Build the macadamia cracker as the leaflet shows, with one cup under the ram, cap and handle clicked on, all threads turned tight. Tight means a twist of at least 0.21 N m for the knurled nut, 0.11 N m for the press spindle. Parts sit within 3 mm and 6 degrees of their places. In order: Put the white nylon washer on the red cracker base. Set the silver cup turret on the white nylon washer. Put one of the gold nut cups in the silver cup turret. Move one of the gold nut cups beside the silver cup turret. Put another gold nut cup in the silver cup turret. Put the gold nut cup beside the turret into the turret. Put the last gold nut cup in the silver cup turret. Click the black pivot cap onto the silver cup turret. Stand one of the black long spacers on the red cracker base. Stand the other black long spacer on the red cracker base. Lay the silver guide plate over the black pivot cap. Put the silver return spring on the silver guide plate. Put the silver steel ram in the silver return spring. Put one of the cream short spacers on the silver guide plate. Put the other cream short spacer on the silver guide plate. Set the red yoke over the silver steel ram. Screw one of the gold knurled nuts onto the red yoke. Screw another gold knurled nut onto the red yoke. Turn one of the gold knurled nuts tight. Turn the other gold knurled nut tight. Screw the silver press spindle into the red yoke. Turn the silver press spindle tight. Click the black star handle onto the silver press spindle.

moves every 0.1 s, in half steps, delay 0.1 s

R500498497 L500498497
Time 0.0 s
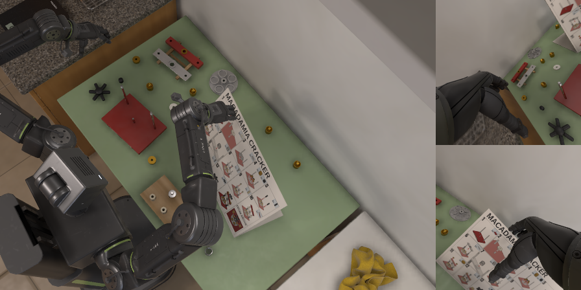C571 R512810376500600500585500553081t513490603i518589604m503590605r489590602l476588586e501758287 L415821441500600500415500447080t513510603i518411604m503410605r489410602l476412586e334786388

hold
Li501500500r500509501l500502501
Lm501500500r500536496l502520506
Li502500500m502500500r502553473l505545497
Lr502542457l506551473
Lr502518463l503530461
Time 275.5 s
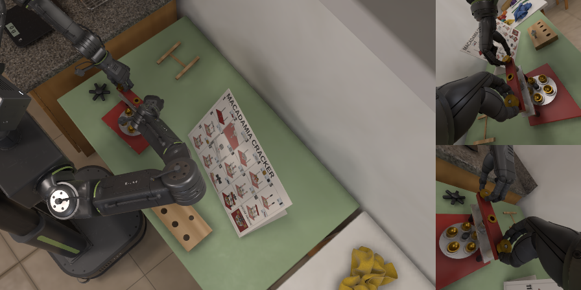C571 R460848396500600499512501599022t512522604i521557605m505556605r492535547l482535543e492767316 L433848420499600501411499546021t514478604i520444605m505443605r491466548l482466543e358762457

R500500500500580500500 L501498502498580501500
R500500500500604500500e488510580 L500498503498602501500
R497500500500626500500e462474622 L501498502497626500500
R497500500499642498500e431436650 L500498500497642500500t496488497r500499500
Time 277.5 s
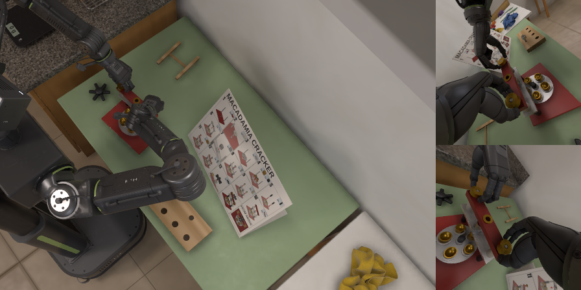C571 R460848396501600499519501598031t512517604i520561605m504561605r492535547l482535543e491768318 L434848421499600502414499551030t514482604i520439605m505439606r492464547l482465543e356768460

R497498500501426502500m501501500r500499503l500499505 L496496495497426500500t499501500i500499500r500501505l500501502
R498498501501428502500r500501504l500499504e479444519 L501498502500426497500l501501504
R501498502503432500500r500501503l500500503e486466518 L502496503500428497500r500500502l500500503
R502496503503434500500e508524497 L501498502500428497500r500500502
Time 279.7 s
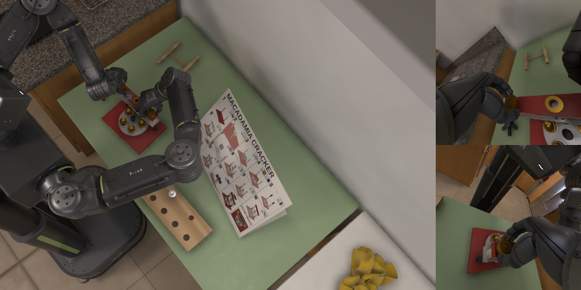C571 R460848396500600500402500479032t513517604i520562605m505562605r492534556l482533550e491784333 L434848421500600500486500401031t513483604i520438605m505438606r492466555l482467550e391758441

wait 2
R496500498500502500500t500505500i500494500m500495500 L497498500500502500500t500496500i500505500m500506500e501490494
R496500498500508500500 L497498500500506500500e502482489
R499500498500518500500i500494500m500495500 L497498500500518500500t500496500i500505500m500506500e498472484
R499498498500536500500t500499500i500499500m500495500 L497498500500536500500t500501500i500505500m500501499
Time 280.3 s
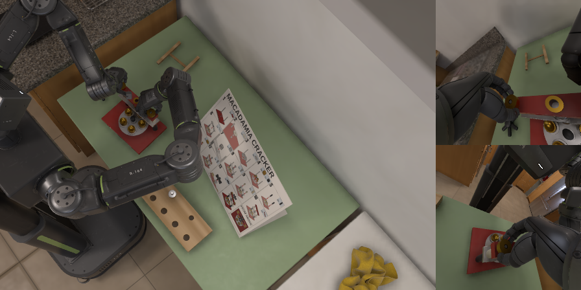C571 R460848396500600500402500480026t513520604i520558606m505558605r492534556l482533550e491784333 L434848421500600500485500401026t513480604i520442605m505442606r492466555l482467550e391757440

R499498498500572500500t501502499i499498499m500499499e514488446 L497500500500572500500t500499500i500501500m500502499
R499500498500608500500t501509498i499495498m500496498r500500498l500500499 L499500498498606501500t500494499i500503499m500504498l500500499e429498549
R500500500500634500500t502515497i499492498m499494497l500500498e514458409 L498500497498634501500t500487497i499504498m500507498r500500497l501500498e389530585
R500498500501642502500t502515496i499491498m499492497r500500497 L496500498500642500500t500484496i499506498m500507498e357566603
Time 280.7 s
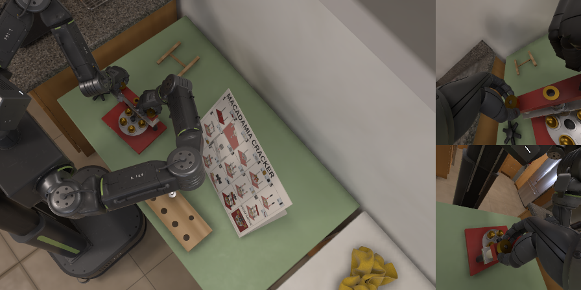C571 R460848396501600500401501513024t512521604i520557605m506558605r492534555l482533550e493782326 L434848421500600500454500411024t514481605i520444605m505444605r492466555l482467550e387753442

R498498501503626500500l500500498 L496498501500628497500l501500498e359578595
R497498500503606500500t501513497r500500498l500500498 L496498501500606497500i499507498m500509497r500500498l501500498e379572569
R496498501503588500500r500500498 L497498502500588497500t499487496r500500498e404558545
R499498498501576502500r500500498l501500498e445374547 L498498501499578498500r500500498l500500498e426542529
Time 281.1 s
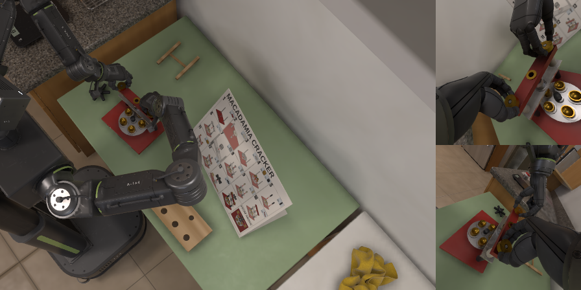C571 R460848396501600499434501575022t513522604i521556605m505557605r492534552l482533547e492771316 L434848420499600500407499464022t514478604i520444605m506444605r492466552l483467547e366763456

R498496497501562502500e456410538 L497498502499564498500e448528517
R495498496500550503500t500515496i498493498m500494498r500500498l500500498 L498498501499552498500r500500498l500500498
R496498498500542503500 L498498501499542498500e478506504
R499498498501540502500t501511497i499494498m500495498r500501498l500500498 L500498500499540498500
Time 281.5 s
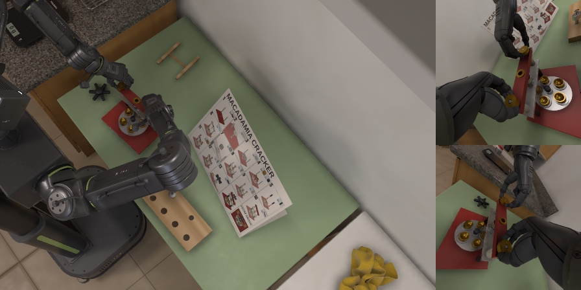C571 R460848396501600499467501594022t512521604i520556605m505557605r492533550l483533545e486755321 L434848420499600500400499502021t515478604i520444605m506444605r492466550l482467545e357768460

R500498500502540499500l500501499 L498498501499538498500t497487496m499508497r500499498l500499499
R500498500502540499500t503510497m500494498 L498498501500538500500e508472491
R499498498502540499500t503509498i499495499r499501499 L497498500500538500500
R499498498500544500500l500501499 L498500501500542500500e525456481
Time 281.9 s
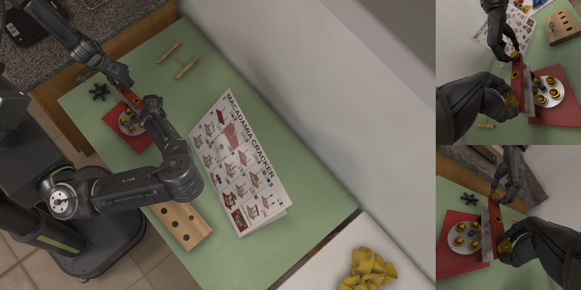C571 R460848396500600499489501599023t511521604i521556605m505557605r492534548l482534543e490764316 L434848420500600500403500524021t514478604i520444605m505444605r492466548l482466544e355766459

R499498498500552500500 L500500503500550500500e517486492
R499498498500562500500m500495499r500501499 L501498502502560499500
R497498500502568499500 L501498502500566500500e480590530
R497498500502578499500t501511498i498492498m500493498 L500498503500578500500
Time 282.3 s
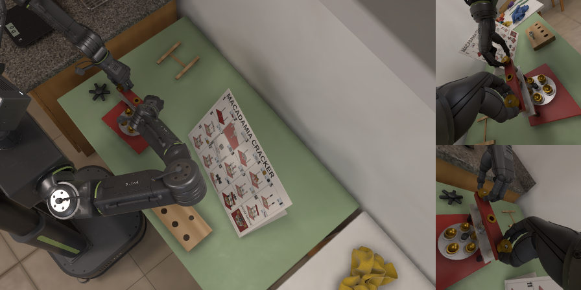C571 R460848396500600499516501599023t513522604i521557606m505558605r491535547l482535543e492770316 L434848420499600501413499549022t514479604i520445605m505444605r492465548l482466543e357763458

R498500501500600500500t501512497i498491498m500491497e490514576 L500498503498602501500
R497500500498622501500t502513497m500492497e467480615 L500498503497624500500t496486497r499499499l500499499
R497500500498640501500t502513496e437440646 L498498501497642500500
R496498498499632498500e418418643 L500498500494634499500
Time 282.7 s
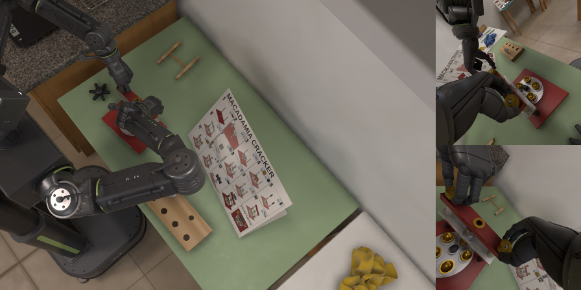C571 R460848396499600500563501578023t512522604i520556606m505557605r492536547l482535543e491772326 L434848421499600502448498585021t514478604i520444605m505444605r492465547l482466543e358779462

R498498497499594496500 L500498500494596499500
R498498497
hold
hold
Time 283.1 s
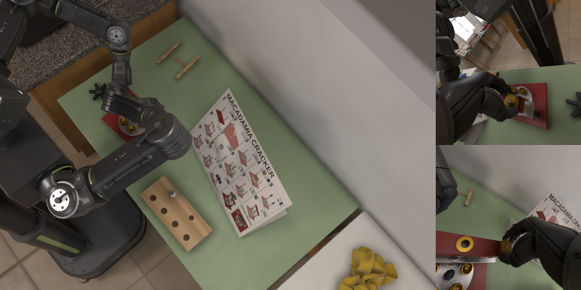C571 R460848396500600501596500529022t512522604i520556606m505558605r492536547l482535543e481763343 L433848421500600500505500600021t513478604i520444605m505443605r491465547l482465543e368785460

hold
R498498497498484501500t502512497i499492498m500493498e487474500 L500498497500484500500t497489497i499507499r500499500e494492502
R498498497498462501500t501505499i500497499m500497499e490466487 L500498497501462502500t499495499i500503500m500504499
R498498497500424500500t500499500i500501500m500501500 L502498499503422500500t500501500i500499500m500499500r500501500
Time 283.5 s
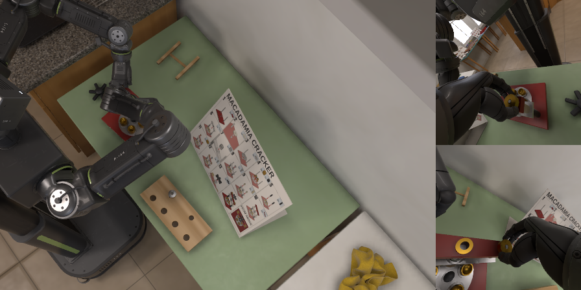C571 R460848396500600500596500529022t512522604i520556606m505558605r492536547l482535543e480762344 L433848421500600500506500600021t513478604i520444605m505443605r491464547l482465543e369785460

R499498498500390500500e542502410 L500500500502390499500r500501500e427470513
R499498496500370500500t499498500i500502500m500502500e566544375 L500500500502368499500t500502500i499498500m500499500
R501498494500364500500t499498500i500503500m500502500e573572354 L502498499499362498500t500502500i499498500m500499500
R502498496502378499500t499497500i500503500m500503500e558574371 L502496496498376497500t500503500i500498500m500498500
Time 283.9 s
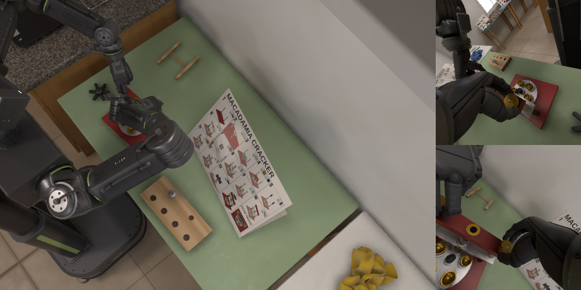C571 R459848396500600499570501572026t513520604i520558606m505560605r492536547l482535543e485760334 L433849421499600502456498590026t513479604i520441605m505440606r491465547l482465543e359780462

R505500496503396500500e538560401 L500496497496398498500i500499499m500498499e502398473
R502500499503414500500i500503500m500501500r500500501l500499502e519536433 L495496494496416498500t500502500e502440483
R499498498503422500500t500499500i500502500r500499503 L494496495496426498500r500501503l500501501e485508504
R497498500503426500500i500501500m500499500r500497504l500498505 L496496495499428498500l500502504e476550518
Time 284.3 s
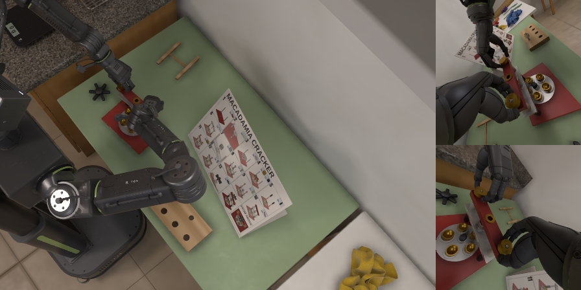C571 R460848396500600499514501599032t512518604i520561606m505562605r492536547l482535543e492769316 L434849421499600501412499547030t512482604i520439605m505438605r491465547l482465543e357765458

R497496500501428502500r500499505l500500503e479442516 L500496500500428497500r500501506l500501503
R501498502501432502500i500499500l500500502e481450525 L501496502500428497500m500501500l501501505
R502496503503434500500r500500502l501500501e499502506 L501498502500430497500
R505498504502426499500r500500502l500500501 L502498499500422497500r500500502l501500503
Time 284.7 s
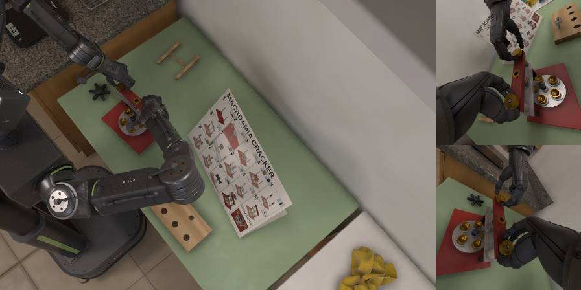C571 R459848396500600498473502596032t512517604i520562606m505561605r492534552l481534547e490763316 L433848421499600500400499509031t512482604i520439605m505438605r491466553l482467547e354773461

R502498499502406499500l500500501 L500500497502404499500r500500502e558522496
R499498496501386502500r500500502l500500501 L500498497500386500500l500500501e594500481
R498498494501368504500 L500498497500370500500e631462458
R496498498501358504500l501500501 L500498497500360500500e657418426
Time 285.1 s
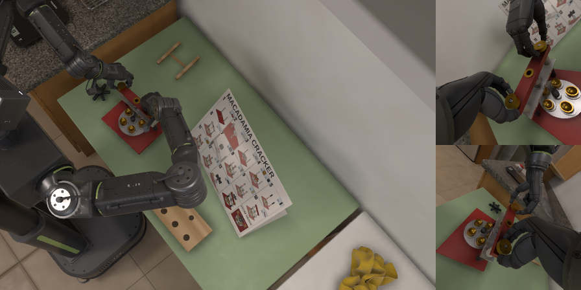C571 R460848396502600499432502573032t512517604i520561606m505561605r492534555l481534548e494776315 L433848421499600499408499460031t512482604i520439605m505439605r492466555l482467550e361777461

R494498499501352504500 L499498498503354500500e666388391
R494498499500360503500e475518609 L497498500506362501500e645392380
R496498498501400502500l500499501 L496494501506400501500e597426403
L496494501506444501500
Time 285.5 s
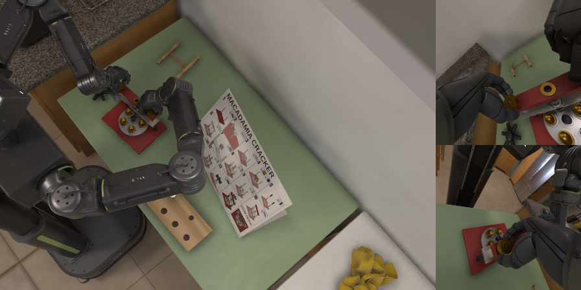C571 R460848396500600500400500503032t512517604i520561606m505561605r492534555l482534549e493785328 L434849420500600498463498407031t512482604i520439605m505439605r492466555l482467550e385762448

R496498498499480498500
hold
hold
Ri500498500m500499500 L499500498i500499500
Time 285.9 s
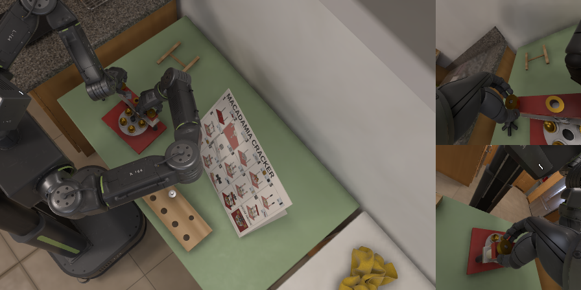C571 R460848396500600500402500479032t512517604i520561606m505561605r492534555l482533550e491784333 L434848421500600500487500401031t512482604i520439605m505439605r492466555l482467550e391757441

R497498500500502500500t500504500i500494500m500495500 L498500497500504500500t500495500i500503500m500504500e500496497
R497498500500508500500i500494500m500495500 L498500497500508500500e501488492
R497498500500518500500t500504501i500493500m500495500 L496500498500518500500m500504500e498476487
R499500498502536499500t500499500i500499499e507494477 L496498498500534500500t500501500i500503501m500504500
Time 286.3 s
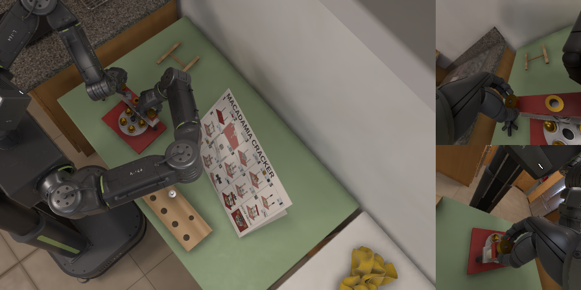C571 R460848396500600500402500480026t512519604i520557606m505558606r492534555l482533550e491784333 L434848420500600500485500401026t513480604i520441605m505442605r492466555l482467550e391757440

R500500500502572499500t501505499i499496499m500497499 L497500500498572501500i500503501m500499500
R500500500502608499500t502512497i499494498m500496498r500500498l500500498e516474422 L497500500498608501500t500499500i500499500m500501500e428496547
R499500498500634500500t502516496i498491498m500494497l501500498 L496500498498634501500t500492499i499501499m500503499e387532586
R499498498501642502500t502514496r500500497 L495498496500640500500t501487497i499504498m500506498r500500498l500500498e357566606
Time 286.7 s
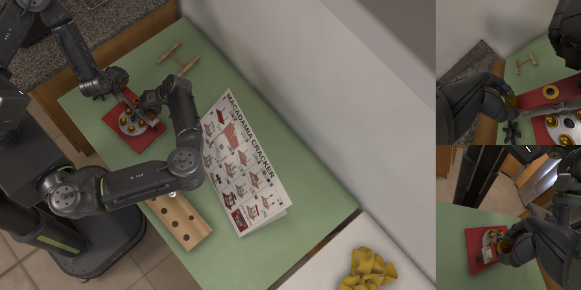C571 R460848396501600500401501513023t512521604i520556606m505556605r492534555l482533550e493782326 L434848421500600500454500411026t513481605i520442606m505442605r492466555l482467550e387753442

R497498500501626502500t503514496i498490497m500493497l501501498 L496498498500626497500t501485496i499507498m500508497l501500498e360578594
R497496500502604503500r500500498 L497498500500604497500i499508498r500500497e381572568
R497496500502586503500m500493498r500500498l500500498 L499498498500588497500t500488497m500509497l501500498e405556544
R498498497501576502500t502515496i499491498m499495499r500500498l500500498e446374548 L499496498500578497500r500500498e426542529
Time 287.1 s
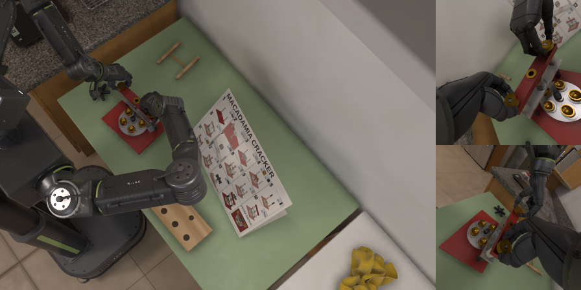C571 R460848396501600499434501575022t512521604i520555605m505555604r492534552l483533547e492771316 L433848420499600500407499463022t513477604i520442605m505442605r492466553l483467548e366763456

R496496495500564500500e454402545 L499496498499564498500r500500498l500500498e448526517
R494498495500550503500r500500498l500500498 L497498500499552498500t502488496r500500498l500500498
R495498496500542503500 L499498498499544498500e476504505
R498498497501540502500e536568458 L499498496499540498500t501488497r500500498l500499498
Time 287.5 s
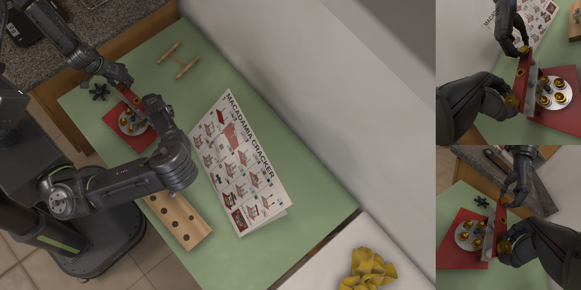C571 R460848396501600499467501594022t511521604i520555606m505555605r492534550l482533545e486755321 L433848421499600501400499502022t513477604i519442605m505443605r492467551l482467546e357768460

R498498497502540499500t505515497m501494498r500501499l500501499 L498498497499538498500t499490498i500506499m500507498r500499498e499490496
R499498498502542499500 L498498497500538500500t499492498i500504499m500505498
R499498498502542499500 L498498497500538500500t500490497i500505499m500506498r500499499l500499499
R498498497500544500500t506515496r500501499l500501499 L496498498500542500500t500491498i499504499m500505498r500499499e530450477
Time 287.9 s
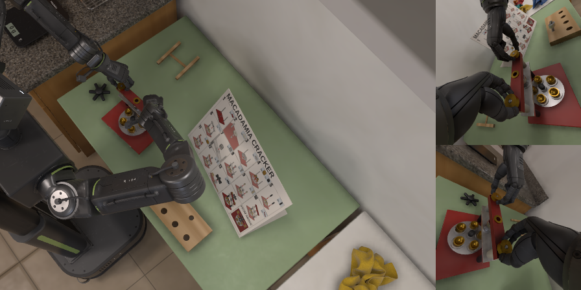C571 R460848396500600500488500599022t510521604i520555606m505556605r492534548l482534543e491765315 L434848421500600500403500524022t513478604i520442605m505443605r492466548l482466544e355767459

R498498497500552500500 L497498500500550500500e519478488
R498498497500560500500 L499498498502558499500t502491498m500506498r500499499
R496498498500568500500 L499498498502564499500t501492498e477584530
R497498500500574500500t506515496m499493497r499501499 L498498497500572500500t500491498i500505499r500499499
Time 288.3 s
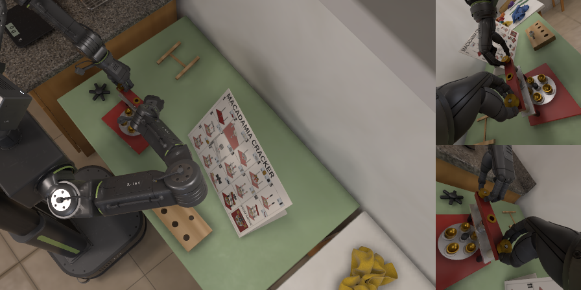C571 R460848396500600500515500599022t511521604i521555606m506556605r492535548l482535542e493771315 L434848421499600501412499548022t513478604i519442605m505443605r492465548l482465543e358762457

R497500500499594498500e493516570 L496498498498594501500t499488497i500505499
R496500498499618498500e470480613 L496498498497620500500t500487497i500506499m500506498l500499500
R494500499499638498500e441440648 L496498498497638500500t500487496m500507497
R494498499499640498500e416418654 L496498498496640498500
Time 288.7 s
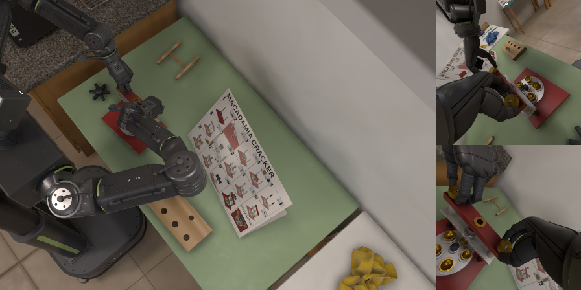C571 R460848396499600500560501580022t512522604i521556606m505556605r491536547l482535542e492773324 L434848421499600502445498583022t513478604i520442605m504443605r492464547l482465543e357778462

R496498498499604496500e428434613 L496496498496604498500
R496496498499560496500
hold
Lt501488497m501506498
